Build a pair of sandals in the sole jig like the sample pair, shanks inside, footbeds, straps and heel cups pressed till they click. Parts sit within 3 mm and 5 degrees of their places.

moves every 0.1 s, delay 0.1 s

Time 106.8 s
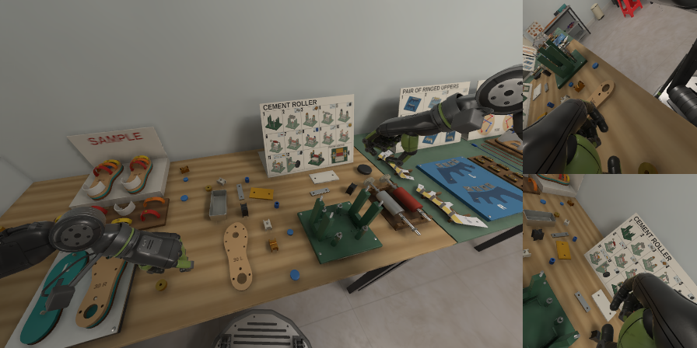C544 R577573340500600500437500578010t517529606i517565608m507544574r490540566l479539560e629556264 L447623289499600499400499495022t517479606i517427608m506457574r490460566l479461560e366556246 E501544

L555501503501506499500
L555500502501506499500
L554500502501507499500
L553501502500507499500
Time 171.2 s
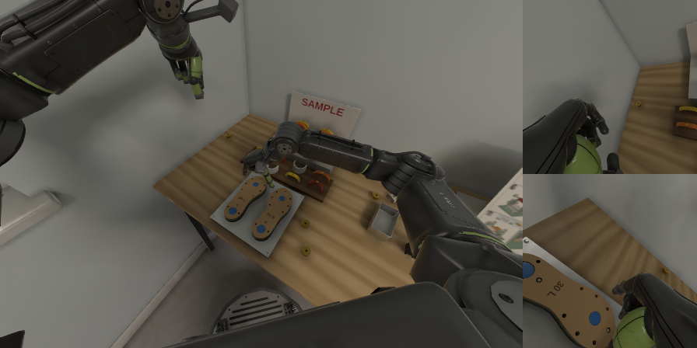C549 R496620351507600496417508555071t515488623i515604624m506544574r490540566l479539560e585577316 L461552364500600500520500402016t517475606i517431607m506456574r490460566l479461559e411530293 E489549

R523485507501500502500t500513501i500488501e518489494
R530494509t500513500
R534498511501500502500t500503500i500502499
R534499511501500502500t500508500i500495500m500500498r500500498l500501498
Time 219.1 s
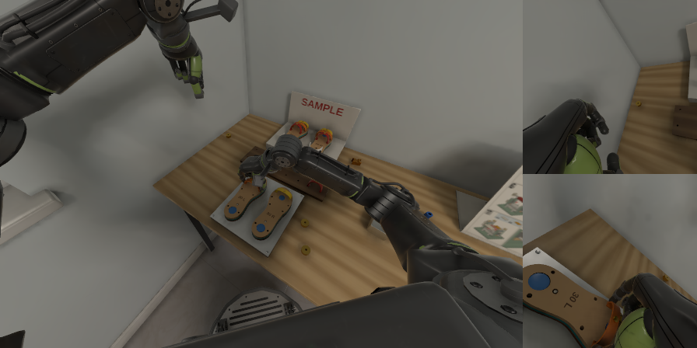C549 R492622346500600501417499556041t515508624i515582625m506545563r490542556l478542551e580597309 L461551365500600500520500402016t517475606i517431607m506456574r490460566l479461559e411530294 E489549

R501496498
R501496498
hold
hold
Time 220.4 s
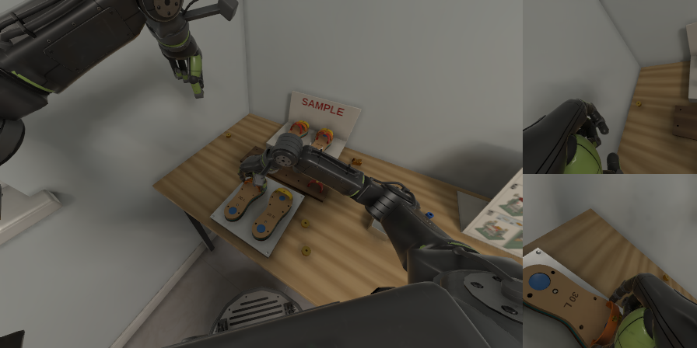C549 R492621345500600500417500555043t515507624i515586625m506545563r490542556l478542551e581596308 L461551364500600500520500402016t517475606i517431607m506456574r490460566l479461559e411529293 E489549

Rt500497500m500499506r500499504l500499503
Ri500502500m500500506r500499507l501498506
Rm500500506l500499503
R500497499m500500505r500500504l500500503
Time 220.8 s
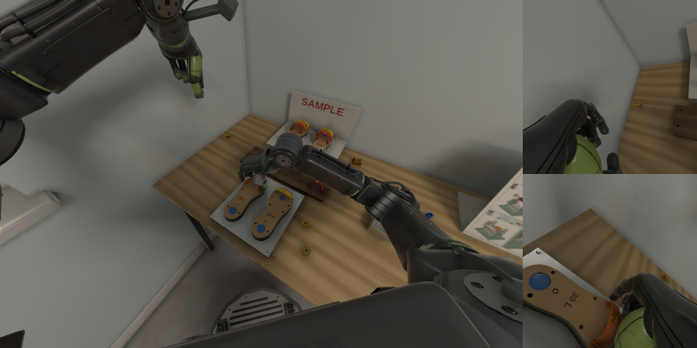C549 R492621345500600500417500555050t515503624i515591625m506544568r490541561l478540555e581596308 L461551364500600500520500402016t517475606i517431607m506456574r490460566l479461559e411529293 E489549

R500492499m500499504r500500502l500500502
R501481501r500500502
R504473506m500500501
R513481519l500500501
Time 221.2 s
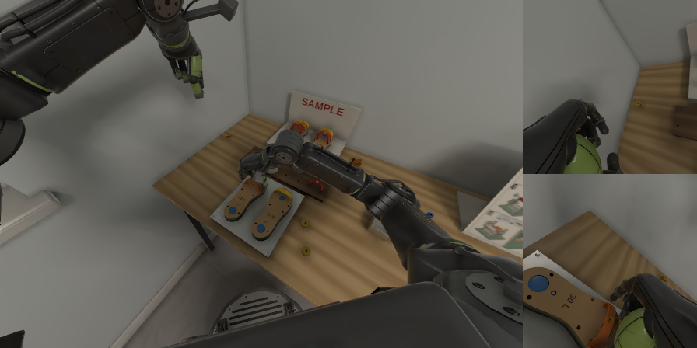C549 R493617345500600500417500555049t515503624i515591625m506543574r490540565l478540558e580595309 L461551364500600500520500402016t517475606i517431607m506456574r490460566l479461559e411529293 E489549

R522494533t500505500i500495500l501499501
R526500539
R527501540t500505500i500495500
R527501539t500504500i500497500
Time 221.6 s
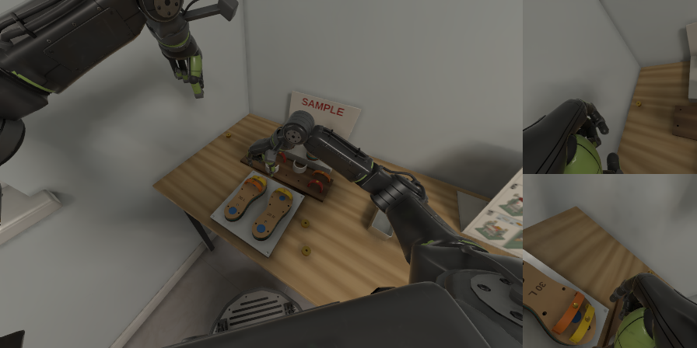C549 R501613358500600500417500555044t515506624i515587625m506544574r490540566l479539559e583590311 L461551364500600500520500402016t517475606i517431607m506456574r490460566l479461559e411529293 E489549

R526500540t501511500i501490500m500500498r500500498l500501499
R526500539t500504500i500495500m501500500r499500500l500501500
R525501537t500498500i500502500m500500501r500500501l500500501
R520504531
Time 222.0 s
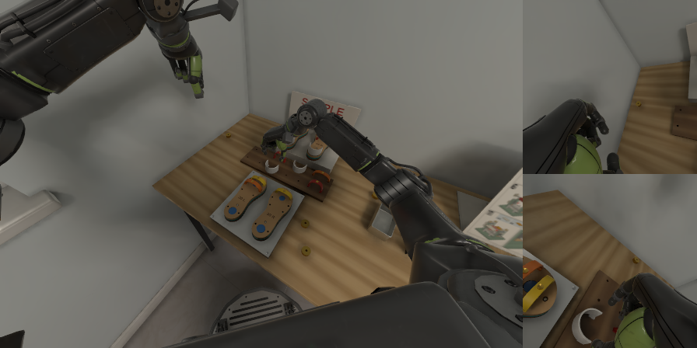C549 R513613376500600500417500555032t516514624i515579625m506544573r490540565l479540559e584586312 L461551364500600500520500402016t517475606i517431607m506456574r490460566l479461559e411529293 E489549

R514507522
R508504511
R502500502
hold
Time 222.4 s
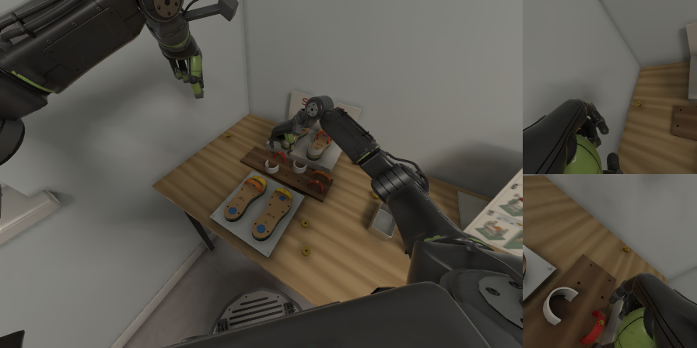C549 R520616386500600500417500555040t515509624i515585625m506544575r490540566l479539560e582585314 L461551364500600500520500402016t517475606i517431607m506456574r490460566l479461559e411529293 E489549

R499499498500500500500
R499501499
R499509499
R498518498
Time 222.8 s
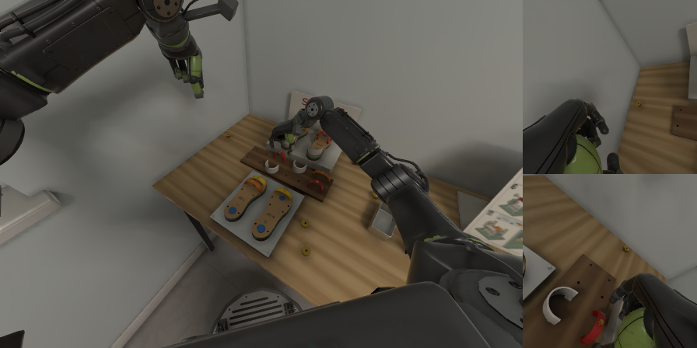C549 R520616386500600500417500555040t515509624i515585625m506544575r490540566l479539560e582585314 L461551364500600500520500402016t517475606i517431607m506456574r490460566l479461559e411529293 E489549

R498521498
R499518499
R501514499
R501509499
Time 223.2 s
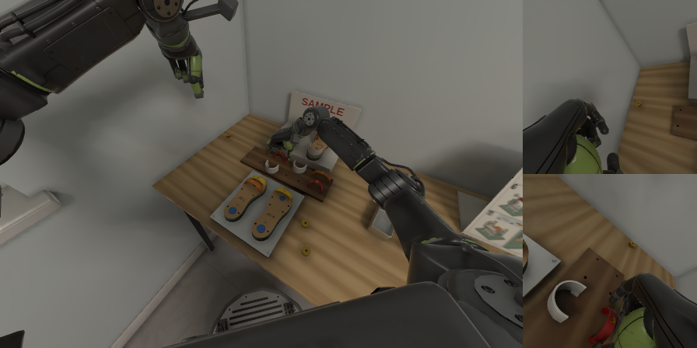C549 R519625386500600500417500555040t515509624i515585625m506544575r490540566l479539560e581588313 L461551364500600500520500402016t517475606i517431607m506456574r490460566l479461559e411529293 E489549

R500504499500501500500
hold
hold
R501501499t500506500i500494500
